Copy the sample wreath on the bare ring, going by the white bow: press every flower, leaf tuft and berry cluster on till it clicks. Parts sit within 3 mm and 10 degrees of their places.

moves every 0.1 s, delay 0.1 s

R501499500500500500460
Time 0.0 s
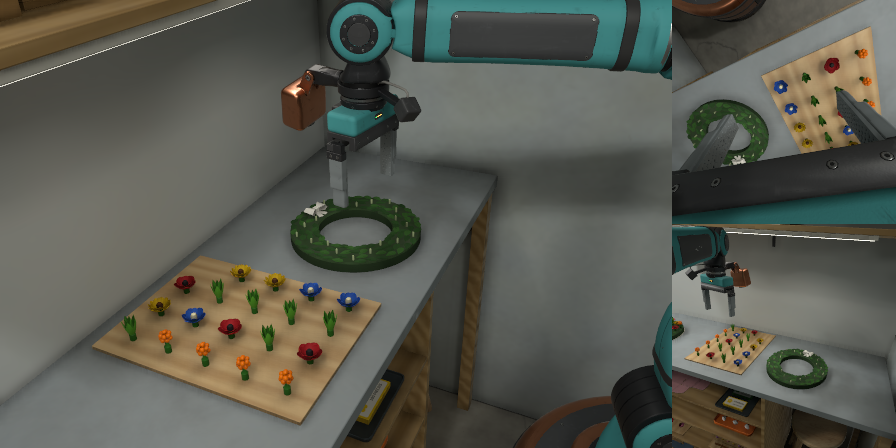C531 R506607452500600500441500419110

R499502501500502500460
R497508503500504500460
R491519507500509500462
R486530511500515500500
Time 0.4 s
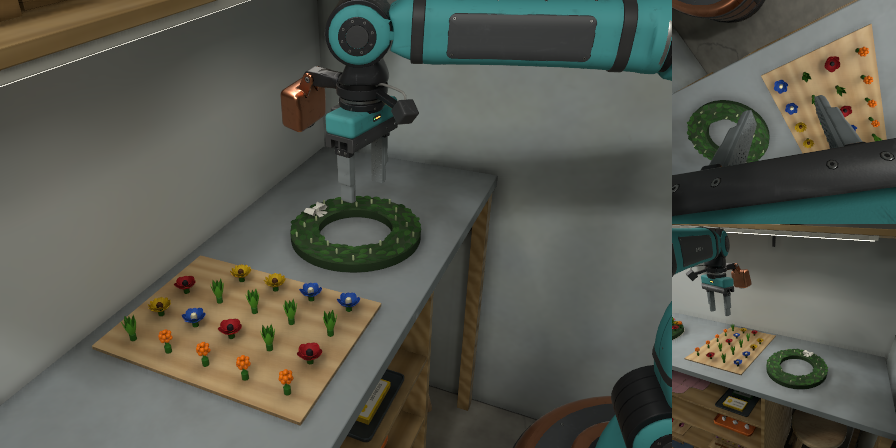C531 R505608453500600500439500421055

R480539514500520500500
R476545517500523500500
R473545520500524501500
R470544522500525501500
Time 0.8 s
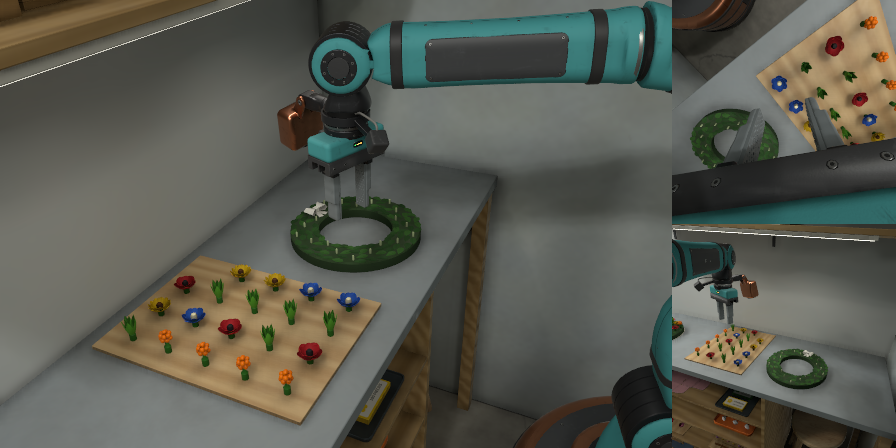C531 R498622457500600500422500437046

R467541524500525501500
R465538526500525500500
R463536527500524500500
R461534529501524500500
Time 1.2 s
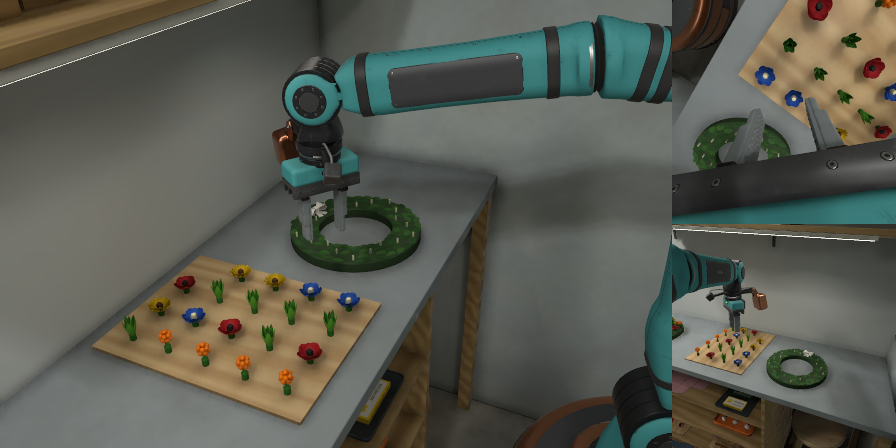C531 R487634465500600499408500460046

R460532529501524500500
R460530529501525500500
R460530530500525500500
R459529530500525501500
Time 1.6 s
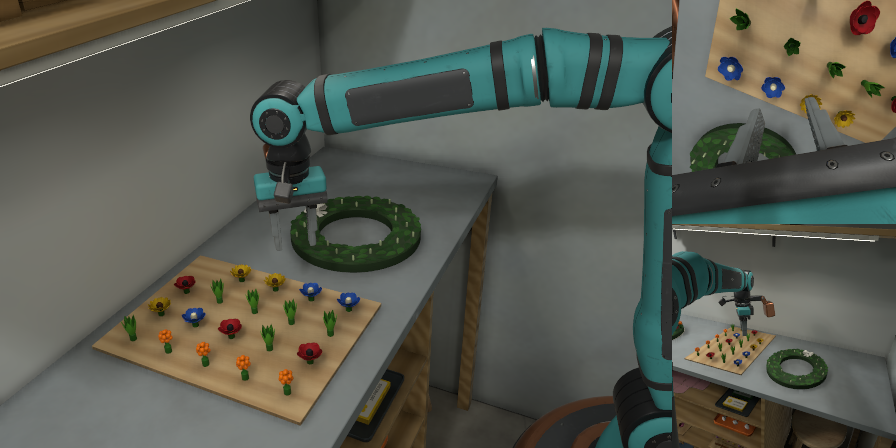C531 R475643472501600500402501482046

R458528531500525501500
R458527531500525501500
R458525531500524500500
R458523531500524500500
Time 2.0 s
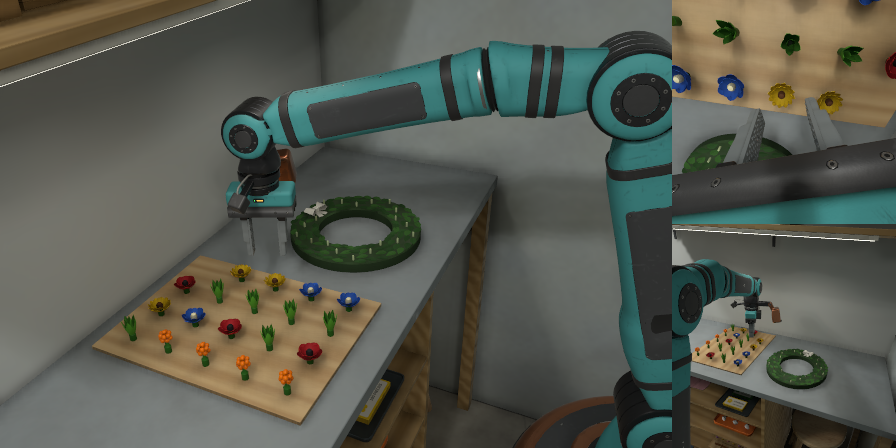C531 R461652480500600499400500509046

R463518527501521500500
R471514522501517500500
R481508515501511501500
R490504508500506501500
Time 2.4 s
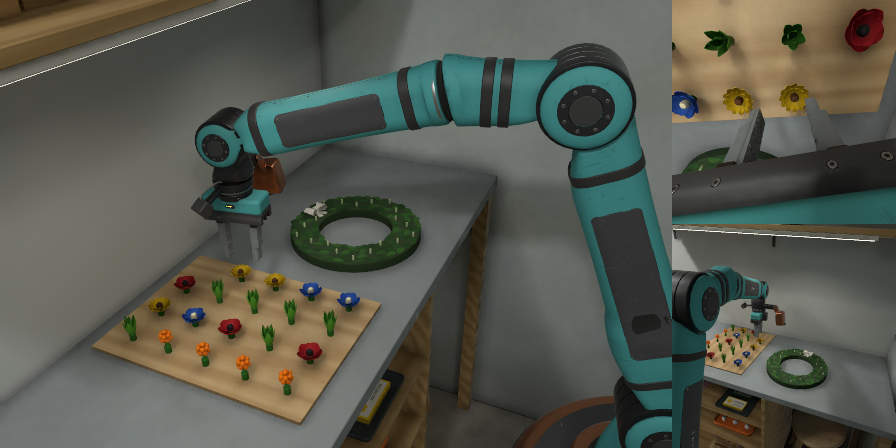C531 R449658488501600500405501531046

hold
hold
hold
hold
hold
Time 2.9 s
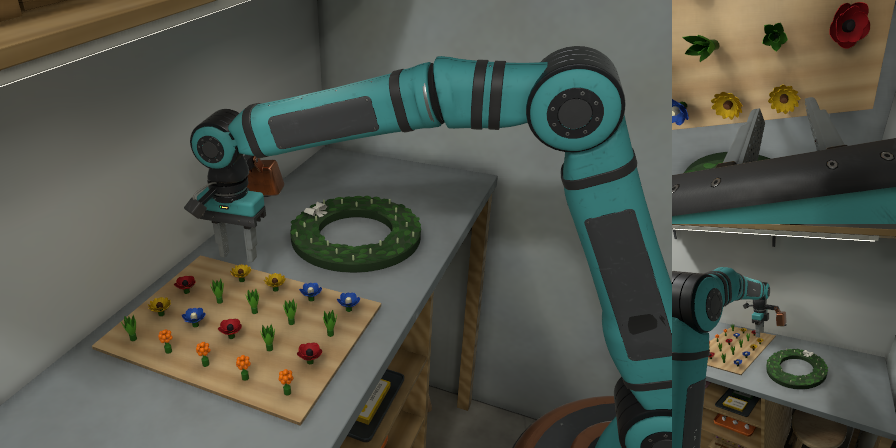C531 R448659489500600500406500534046

hold
R502497500
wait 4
R502505501
R502512501
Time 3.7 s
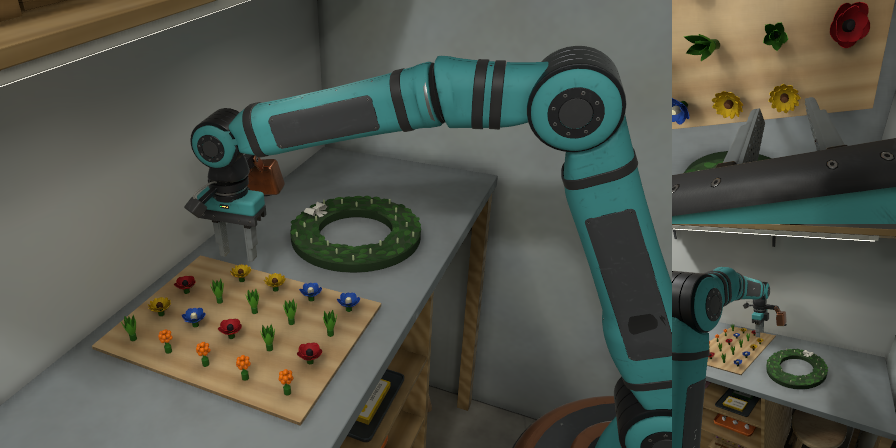C531 R448659489500600500406500534046

R502520501
R501525500
R501522500
R501517500
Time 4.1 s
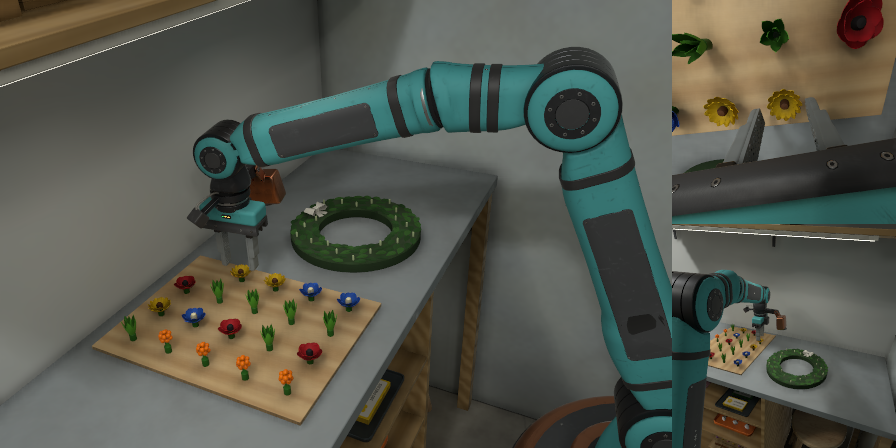C531 R448665489500600500406500534046

hold
R502504500
hold
R501499500500500500486
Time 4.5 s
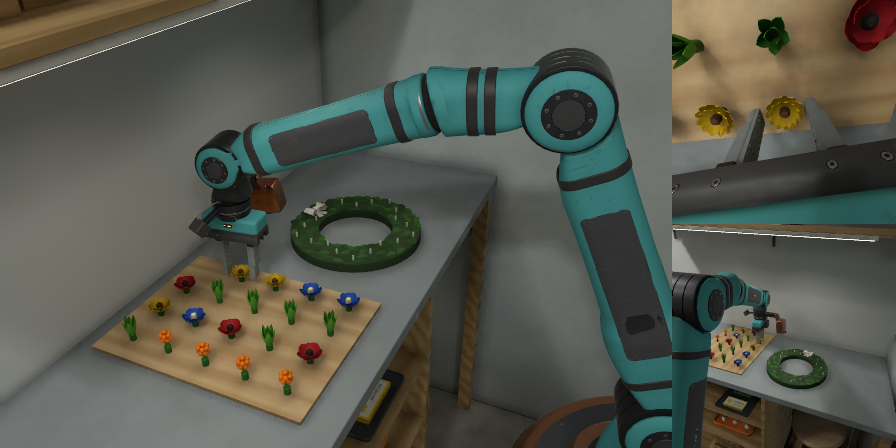C531 R448669489500600500406500534046

hold
hold
hold
R501498500500500500496
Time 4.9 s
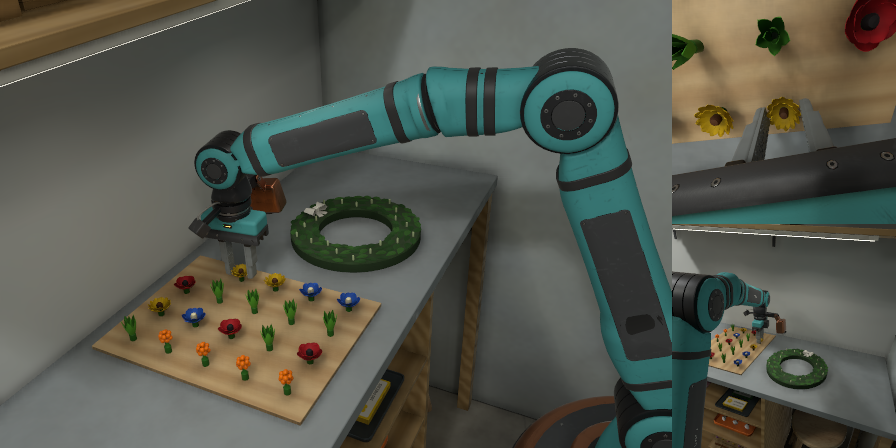C531 R448669489500600500406500534034

hold
hold
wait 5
R501494500
R501488500
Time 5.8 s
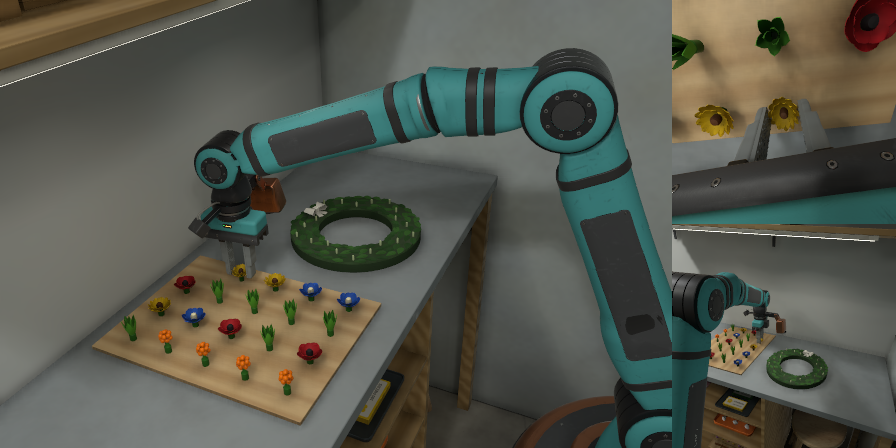C531 R448669489500600500406500534031

R501477500
R502467501
R506457506500502500500
R512451515500504500500
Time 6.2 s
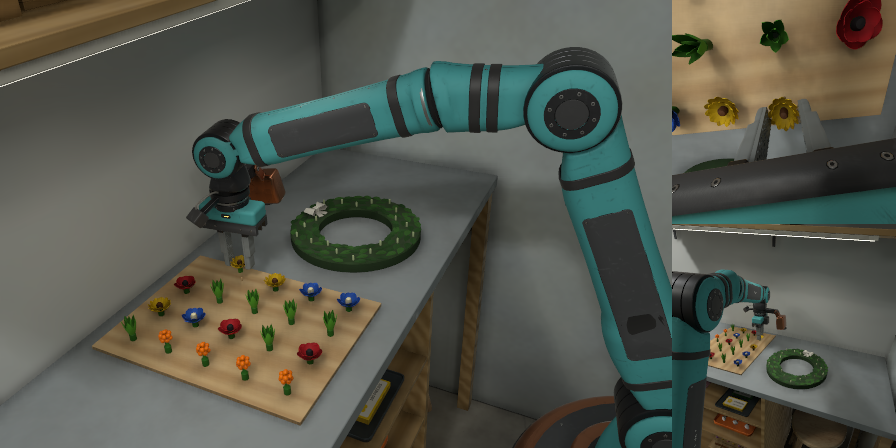C531 R448662489500600500406500534031

R523456530500506500500
R532467543500507500500
R540481554500508500500
R544492559500509500500
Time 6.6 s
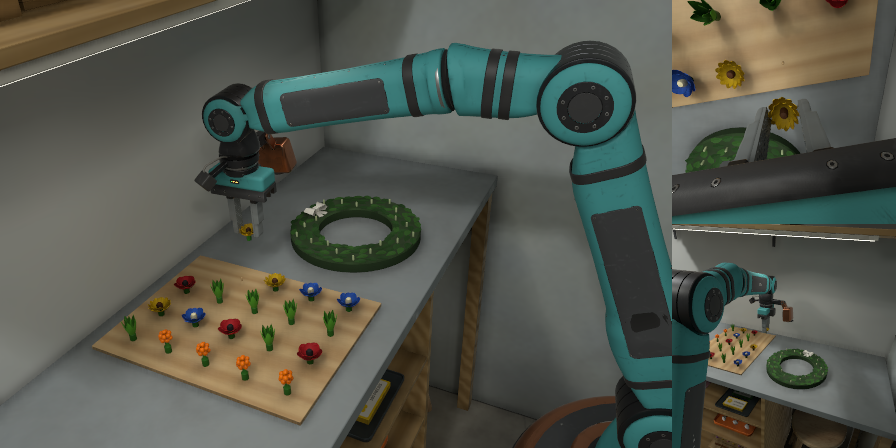C531 R455649501500600500408500540031

R545501561500509500500
R544507560500509500500
R542512557501508500500
R539517552501508500500
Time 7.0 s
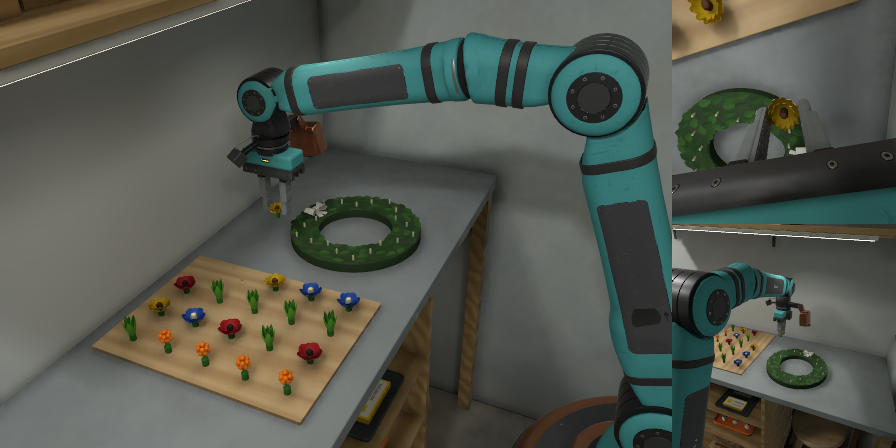C531 R467651520500600499413500549031

R531516541501506500500
R523513530501505500500
R514508517
hold
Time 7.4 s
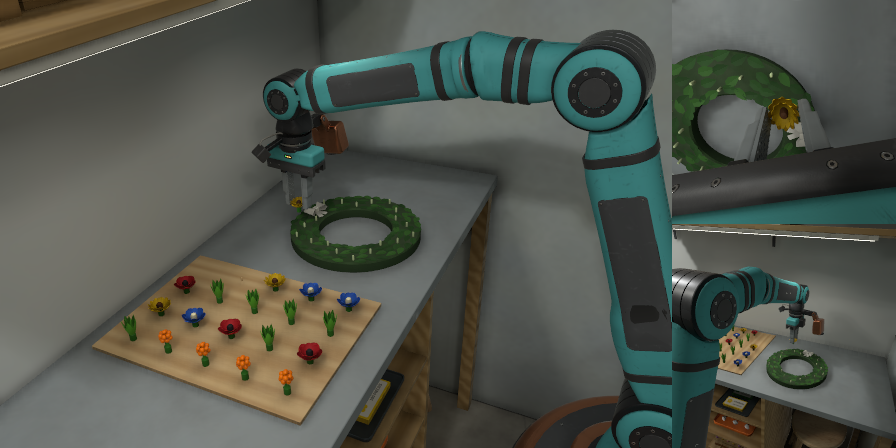C531 R474655531500600499415500553031

hold
hold
hold
R501503500
R502508499
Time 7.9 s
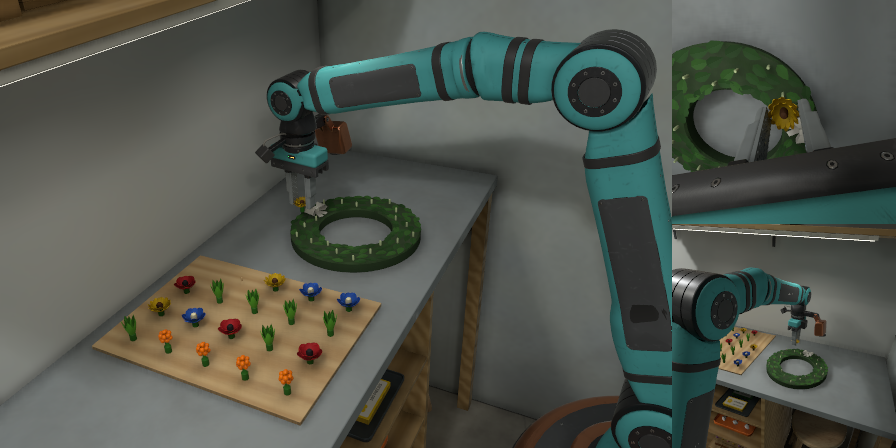C531 R475656532500600500416500554031

R502515499
R502518499
R502516499
R501513500
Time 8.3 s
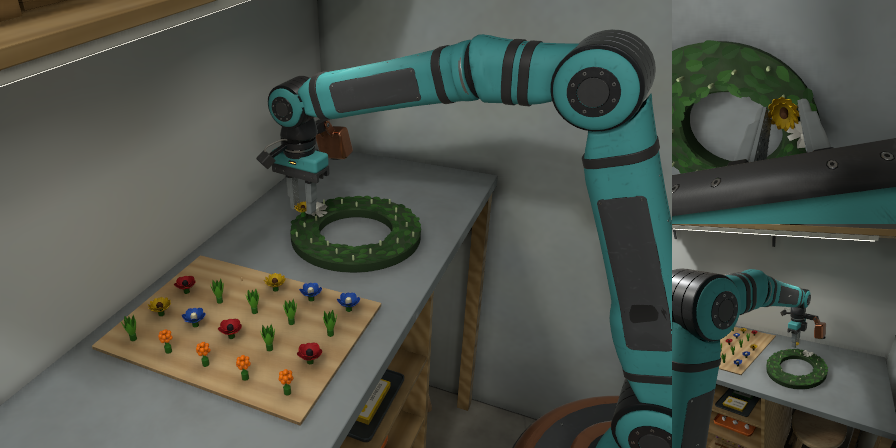C531 R476660532500600500416500554031

R501510500
R501509500
R501507500
R501505500500500500511
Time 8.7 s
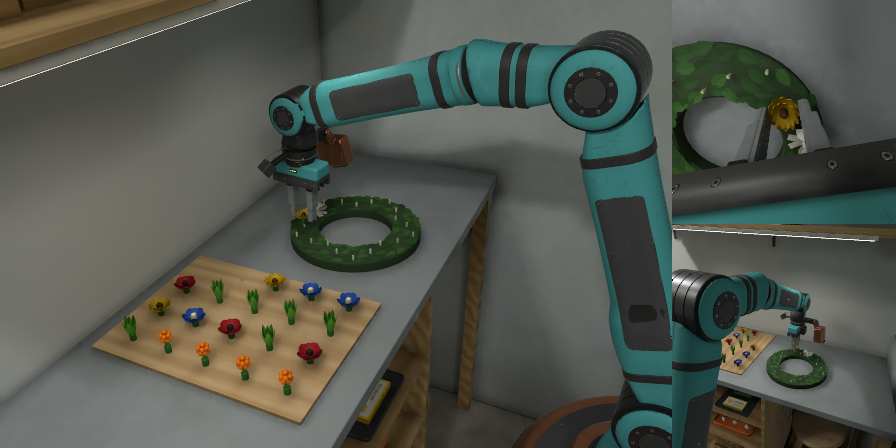C531 R476664532500600500416500554031

hold
hold
hold
R500497499
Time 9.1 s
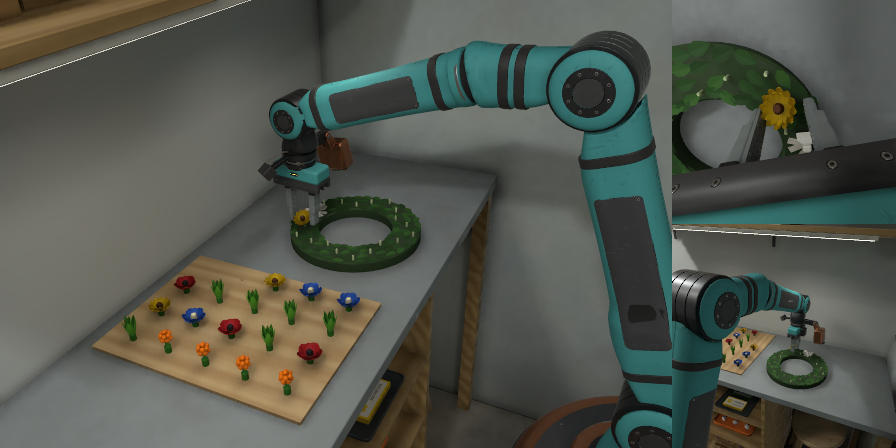C531 R476665532500600500416500554042

R500491499
R500485499
R501482500
R501483500
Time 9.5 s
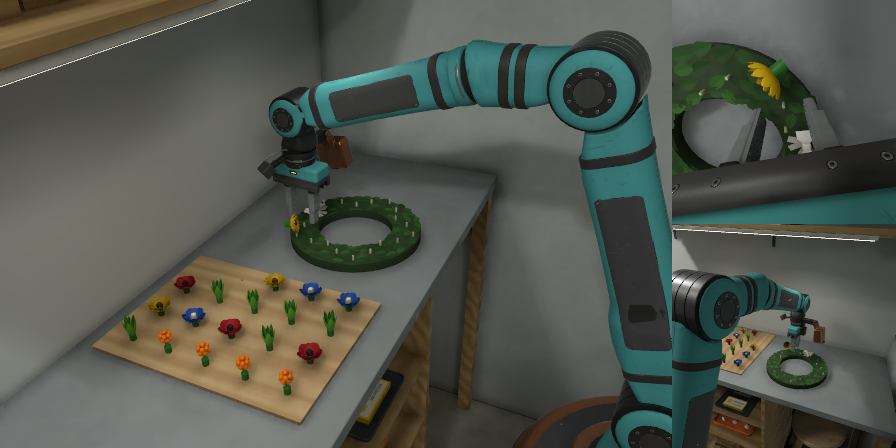C531 R476664532500600500416500554042

R501487500
R501491500500500500460
R501497499500500500460
R501502499500500500460
